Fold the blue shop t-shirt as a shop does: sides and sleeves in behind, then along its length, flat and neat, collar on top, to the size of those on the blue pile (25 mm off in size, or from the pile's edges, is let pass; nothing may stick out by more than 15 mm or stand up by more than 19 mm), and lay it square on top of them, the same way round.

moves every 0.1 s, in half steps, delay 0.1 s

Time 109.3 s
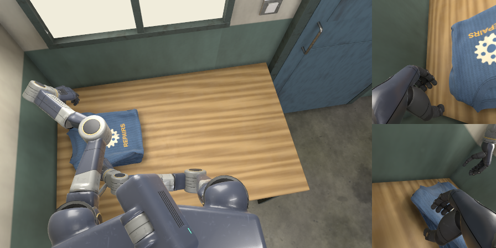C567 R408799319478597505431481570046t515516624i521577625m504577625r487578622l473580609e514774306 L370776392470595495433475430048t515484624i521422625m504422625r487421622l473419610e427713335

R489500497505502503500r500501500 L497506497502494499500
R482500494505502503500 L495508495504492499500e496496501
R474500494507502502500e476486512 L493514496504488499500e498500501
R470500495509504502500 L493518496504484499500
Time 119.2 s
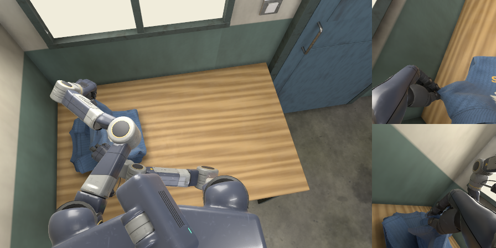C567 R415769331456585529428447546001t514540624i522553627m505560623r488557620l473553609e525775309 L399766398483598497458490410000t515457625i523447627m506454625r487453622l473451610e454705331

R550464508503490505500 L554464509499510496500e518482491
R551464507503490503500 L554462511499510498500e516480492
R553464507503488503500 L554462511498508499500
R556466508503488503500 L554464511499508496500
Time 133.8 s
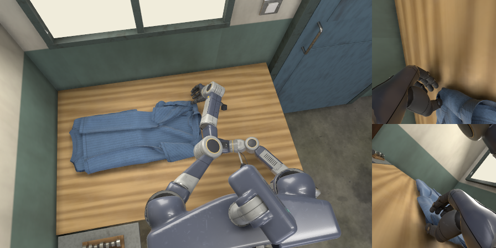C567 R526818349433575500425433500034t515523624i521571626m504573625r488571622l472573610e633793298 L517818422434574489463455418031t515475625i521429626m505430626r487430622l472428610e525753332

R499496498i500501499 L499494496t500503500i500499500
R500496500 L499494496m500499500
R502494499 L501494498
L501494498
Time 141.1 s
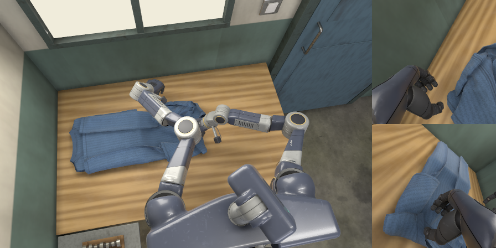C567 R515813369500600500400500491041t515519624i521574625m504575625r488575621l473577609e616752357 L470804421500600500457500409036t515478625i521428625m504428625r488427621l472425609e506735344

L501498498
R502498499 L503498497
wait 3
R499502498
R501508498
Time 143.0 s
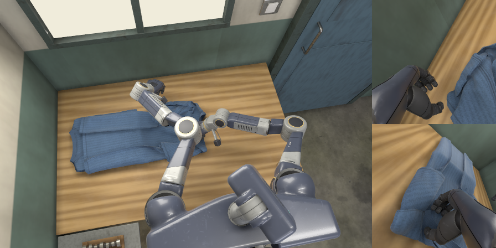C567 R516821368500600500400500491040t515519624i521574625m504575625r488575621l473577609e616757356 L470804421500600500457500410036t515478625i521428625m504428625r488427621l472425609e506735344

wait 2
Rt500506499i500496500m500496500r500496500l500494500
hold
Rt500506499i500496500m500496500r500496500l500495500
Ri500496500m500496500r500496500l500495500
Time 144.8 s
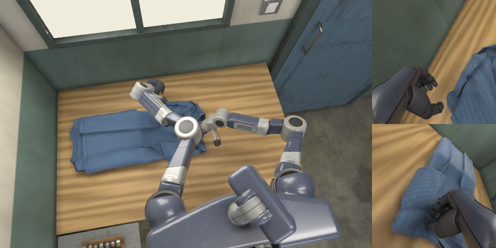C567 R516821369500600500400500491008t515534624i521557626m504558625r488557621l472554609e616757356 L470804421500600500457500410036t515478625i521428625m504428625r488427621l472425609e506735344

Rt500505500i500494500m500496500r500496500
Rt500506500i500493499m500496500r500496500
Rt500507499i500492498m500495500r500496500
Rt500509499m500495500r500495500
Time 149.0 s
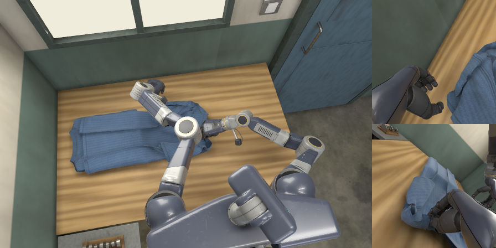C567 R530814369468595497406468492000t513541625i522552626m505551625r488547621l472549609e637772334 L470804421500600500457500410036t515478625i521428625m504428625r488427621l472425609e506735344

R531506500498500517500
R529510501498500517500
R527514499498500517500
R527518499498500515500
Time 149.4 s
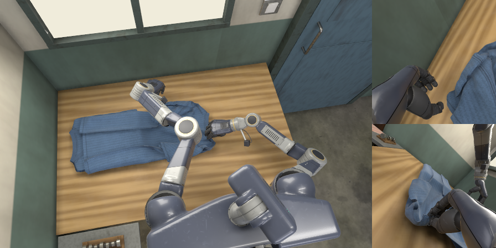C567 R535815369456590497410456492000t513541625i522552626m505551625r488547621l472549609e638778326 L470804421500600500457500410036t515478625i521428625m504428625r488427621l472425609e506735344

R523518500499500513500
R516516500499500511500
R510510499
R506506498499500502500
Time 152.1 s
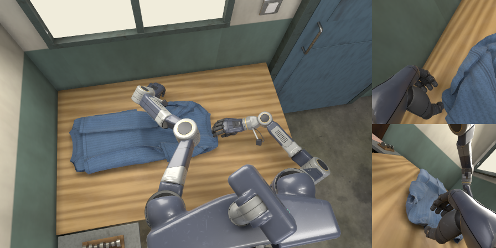C567 R547812371450587496414450493036t515521624i521573625m504573625r488573622l473575610e641780318 L470812421500600500457500410036t515478625i521428625m504428625r488427621l472425609e505739344

R497466497501500487500e515462527 L501510496
R491470496501500487500e510462530 L501510498
R486470495502500485500e507462533 L501512498
R482472494502500483500e504460538 L499512498
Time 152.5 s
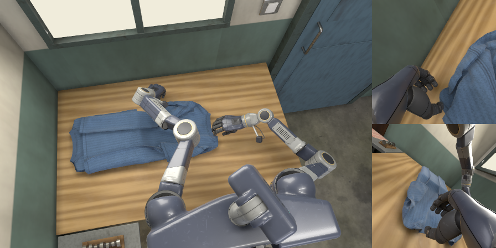C567 R546805371459591496409459493036t515521624i521573625m504573625r488573622l473575610e645772323 L471815421500600500457500410036t515478625i521428625m504428625r488427621l472425609e505741344

R478474493502500483500e498458542 L499510498
R473474491502500483500e493456545 L499510498
R469476492502500485500e487456547 L499508498
R471482491501500487500 L499506496
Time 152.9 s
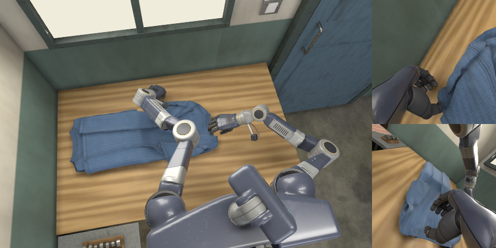C567 R541799370473596498404473492036t515521624i521573625m504573625r488573622l473575610e644760334 L471818421500600500457500410036t515478625i521428625m504428625r488427621l472425609e504743344

R473486492501500489500 L499504496
R480490493502500491500 L499504496
R488494495
R495496495
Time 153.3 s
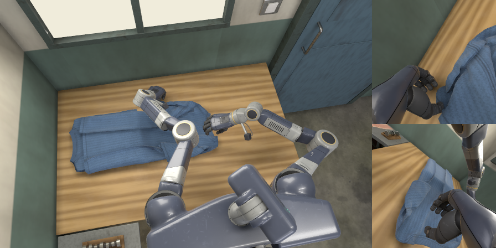C567 R537798369479598498403479492036t515521624i521573625m504573625r488573622l473575610e642755339 L471819421500600500457500409036t515478625i521428625m504428625r488427621l472425609e504743344

R497498497500500500500 L499498498
hold
hold
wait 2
L500502500
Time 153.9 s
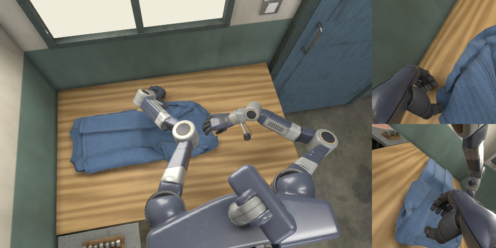C567 R536797368479598498403479492036t515521624i521573625m504573625r488573622l473575610e641755340 L471819421500600500457500409036t515478625i521428625m504428625r488427621l472425609e504743344

L502506501
L501510502
L501508502
L499508498
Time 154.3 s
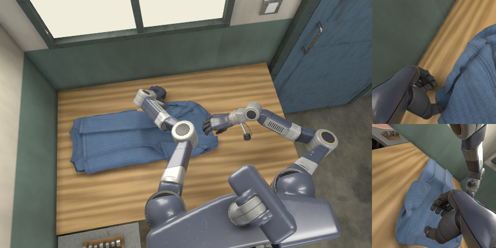C567 R536797368479598498403479492036t515521624i521573625m504573625r488573622l473575610e641755340 L471820422500600500457500410036t515478625i521428625m504428625r488427621l472425609e503744344

L499506496
L499506498
L499506498
L499506498
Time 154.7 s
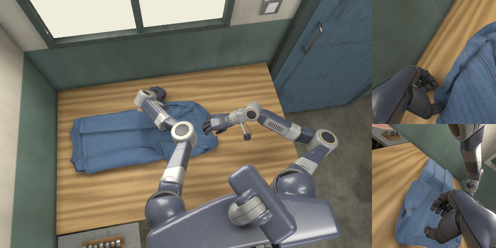C567 R536797368479598498403479492036t515521624i521573625m504573625r488573622l473575610e641755340 L471822422500600500457500410036t515478625i521428625m504428625r488427621l472425609e502745344

L499504498
L499506498
hold
L499506496
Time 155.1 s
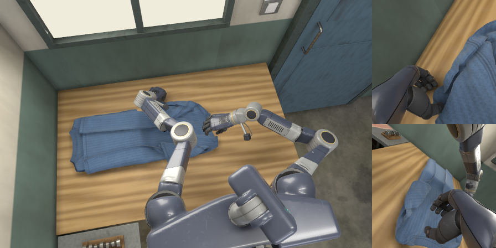C567 R536797368479598498403479492036t515521624i521573625m504573625r488573622l473575610e641755340 L471823422500600500457500409036t515479625i521428625m504428625r488427621l472425609e502746344

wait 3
Lt500495500i500504500m500504500r500504500l500505500
hold
L499504498t500495500i500504500m500504500r500504500l500505500
Lt500495500i500504500m500504500r500504500l500505500
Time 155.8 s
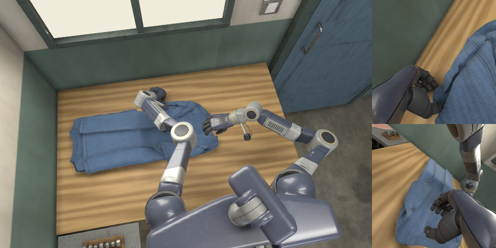C567 R536797368479598498403479492036t515521624i521573625m504573625r488573622l473575610e641755340 L471823422500600500458499409030t515476625i521431625m504431625r488431621l472429609e502746344

Lt500495500i500504500m500504500r500504500l500505500
Lt500495500i500504500m500504500r500504500l500505500
Lt500494499i500504500m500504500r500504500l501505500
Lt500494499i500504500m500504500r500504500l501505500
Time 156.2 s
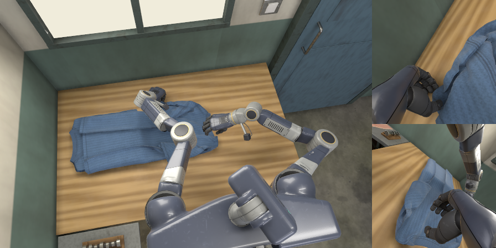C567 R536797368479598498403479492036t515521624i521573625m504573625r488573622l473575610e641755340 L471823422500600500458499409022t514473625i521436625m504436625r488435621l472435609e502746344

Li500504500m500504500r500504500l500505500
L501506496t501496500i500504500m500504500r500504500l500505500
Li500504500m500504500r500504500l500505500
L501506498t501496500i500505500m500504500r500504500l500505500
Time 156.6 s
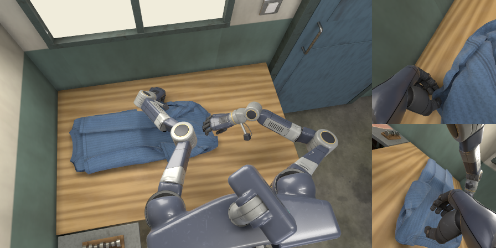C567 R536797368479598498403479492036t515521624i521573625m504573625r488573622l473575610e641755340 L471823422500600500458500409012t514468624i521441625m504442625r488441621l472443609e502746344

Lt501496500i500505500m500505500r500504500l500505500
L499506498t501495500i500505500m500505500r500504500l500505500
Lt501497500i500505500m500505500r500504500l500505500
Lt501500500i500506500m500505500r500504500
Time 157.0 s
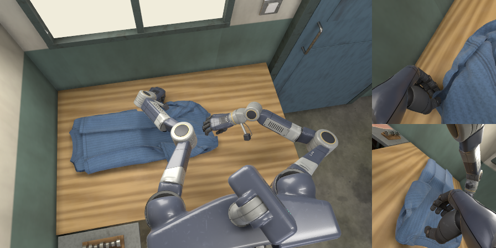C567 R536797368479598498403479492036t515521624i521573625m504573625r488573622l473575610e641755340 L471823422500600500458500409005t514466625i521446626m504446625r488445621l472448609e502746344

Li500506499m500505500r500504500
Li500506499m500506500r500504500
Lt502484495i499508497m500503498r500505500
Lt504469488i498515493m501506495
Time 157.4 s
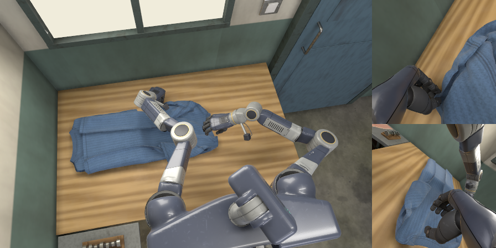C567 R536797368479598498403479492036t515521624i521573625m504573625r488573622l473575610e641755340 L471823422500600500458500409001t514467625i522451625m504451626r488450621l472451609e502746344

Lt506459480i497520490m501509494
hold
hold
Lt507461480
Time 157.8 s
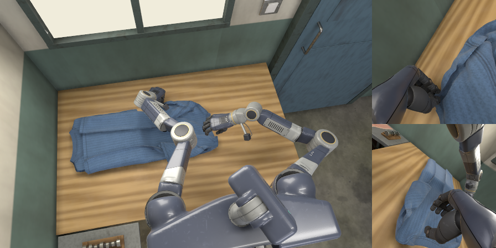C567 R536797368479598498403479492036t515521624i521573625m504573625r488573622l473575610e641755340 L471823422500600500458500409000t514464624i522450626m503452625r488453621l472451609e502746344

Li497522489m502509495
Rt500498500i500502500m500502500r500502500l500502500 L499504498m502510495
R496500499 L501498498501500498500
R491500498i500501500 L501490496
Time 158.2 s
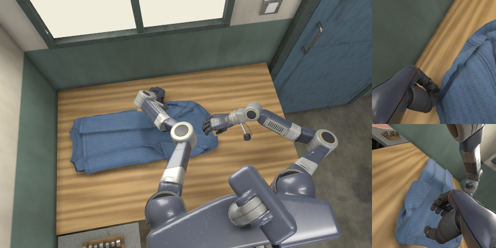C567 R536797368479598498403479492038t515520624i521574625m504574625r488574622l473576610e641755340 L471823422500600500458500409000t514463624i522449626m506451625r488453621l472451609e502746344

R486502495 L501478496501500498500
R482504494 L503464495501502496500
R476506494499502498500 L502454493501502496500
R469508493e481492522 L502450493500500494500
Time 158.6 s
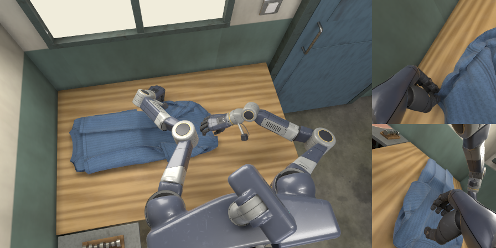C567 R533798368479598498403479492040t515519624i521574625m504575625r488575622l473576610e639755342 L471817421503600501457502410000t514463624i522449626m505451625r488453621l472451609e503744344

R466508494502504499500 L502450493502500493500
R461510494 L502450491502500491500e502470501
R457512493499502498500 L504450491501500489500e493468506
R453512494499504498500 L503450489503500487500
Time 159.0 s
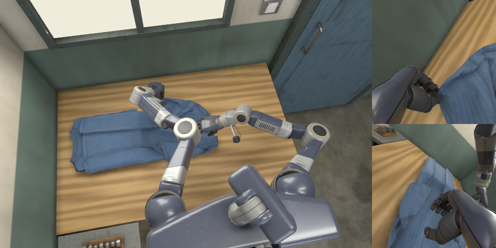C567 R525801367480598499402480494040t515519624i521574625m504575625r488575622l473576610e635754346 L472806420508600502457506410000t514463624i522449626m505451625r488453621l472451609e505738344

R453512494 L503450487502500485500
R455512493502504499500 L505450486502500485500
R455512493e461492525 L507450486502500485500
R455510493501504498500e458494523 L507454486501500487500
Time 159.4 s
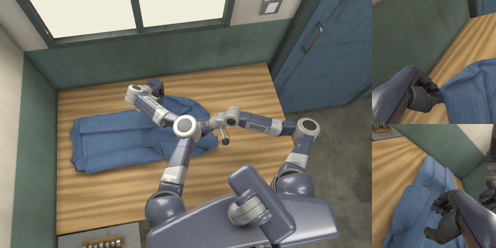C567 R514804366481598499402481497040t515519624i521574625m504575625r488575622l473577610e624753353 L474794418520598505459513410000t514462624i522448626m505451625r488453621l472451609e505730344

R453510494e456498522 L505462486501500489500
R453512494500504500500e456498520 L505470488501502489500
R455512493 L504478491
R455512493501504498500 L500486494499500496500i497524488
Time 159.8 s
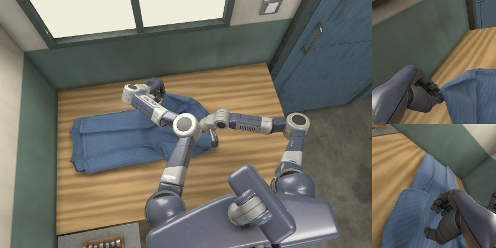C567 R503807365482598500402482500040t515519624i521574625m504575625r488575622l473577610e614753358 L475787416527596505459516410000t514462624i522448626m505451625r488453621l472451609e505726344

R453512494500504494500 L501496496499500498500
R453510494500504492500
R453510496500504492500
R453512496500504492500e439488512 L501498498
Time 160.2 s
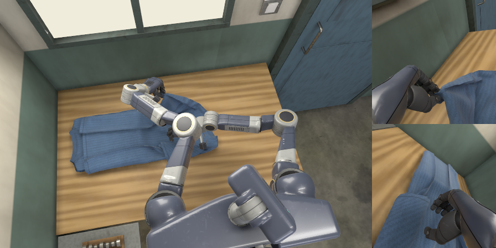C567 R494809364487599500401487502040t515519624i521574625m504575625r488575622l473577610e605752360 L475787415528596505459516410000t514462624i521448626m505451625r488453621l472451609e505725344

R453512496500506492500
R455510495502506491500
R457510495502504493500
R462510495500504494500
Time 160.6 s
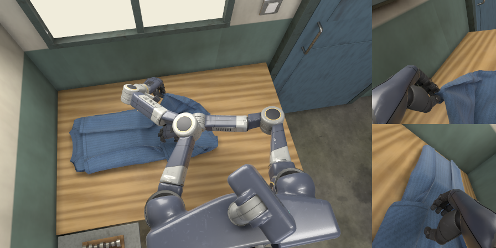C567 R484812364494600500400494506040t515519624i521574625m504575625r488575622l473577610e592749362 L476787415528596505459516410000t514462624i521448626m505451625r488453621l472451609e505725344

R466508496500504494500
R472506497501502496500
R479504497499502496500e468494498
R484504496
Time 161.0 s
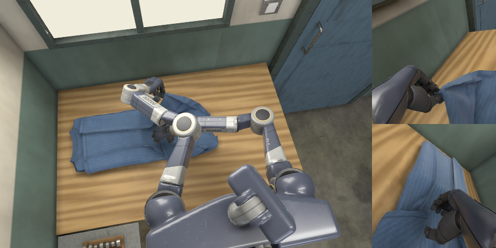C567 R477814363499600500400499508040t515519624i521574625m504575625r488575622l473577610e582749362 L475787415528596505459516410000t514462624i521448626m505451625r488453621l472451609e505725344

R491500496
R495500497502500499500
hold
hold
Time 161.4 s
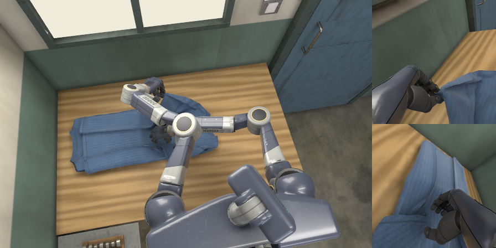C567 R475815363500600500400500509040t515519624i521574625m504575625r488575622l473577610e578748361 L476787415528596505459516410000t514462624i521448626m505451625r488453621l472451609e505725344

hold
hold
R502500499500504500500
R504500499500508500500
R506500500500512500500
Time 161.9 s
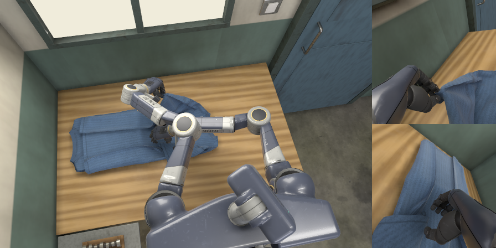C567 R475815363500600500401500512040t515519624i521574625m504575625r488575622l473577610e578748362 L475787415528596505459516410000t514462624i521448626m505451625r488453621l472451609e505725344

R507500502500516500500
R507502502500520500500
R508504500500522500500
R506508500500522500500
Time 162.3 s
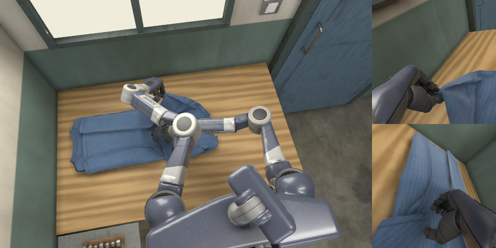C567 R477815364500600500403500524040t515519624i521574625m504575625r488575622l473577610e579747362 L476787415528596505459516410000t514462624i521448626m505451625r488453621l472451609e505725344

R506510498500520500500e496500499
R503516497500516500500e496500499
R504520499500514500500e495510497
R504522499500510500500
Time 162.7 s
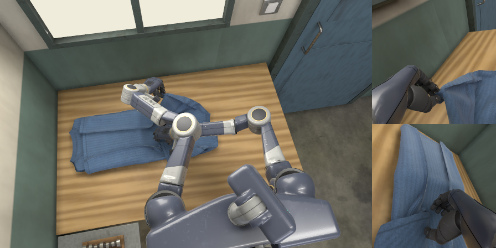C567 R478818364500600500407500537040t515519624i521574625m504575625r488575622l473577610e578747362 L476787415528596505459516410000t514462624i521448626m505451625r488453621l472451609e505725344

R501518498
R501510498502502499500
hold
hold
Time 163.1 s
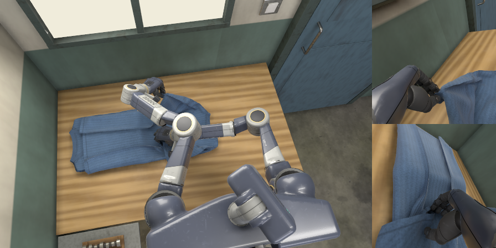C567 R478822364500600500409500541040t515519624i521574625m504575625r488575622l473577610e578750361 L476787415528596505459516410000t514462624i521448626m505451625r488453621l472451609e505725344

Rt500504500i500496500m500496500r500496500l500497500
Rt500505500i500495500m500495500r500495500
Rt500505500r500495500l500497500
Rt500504500i500495500m500495500r500495500l500496500
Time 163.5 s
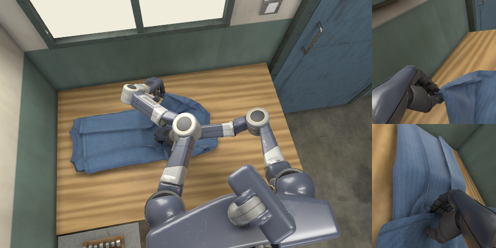C567 R478822364500600500409500541033t515522624i521570625m504571625r488571622l473574610e578750361 L476787415528596505459516410000t514462624i521448626m505451625r488453621l472451609e505725344

Rt500504500i500495500m500495500r500495500
Rt500504500i500495500m500495500r500495500l500496500
Rt500504500i500495500m500495500r500495500l500496500
Rt500505500i500495500m500495500r500495500l500495500
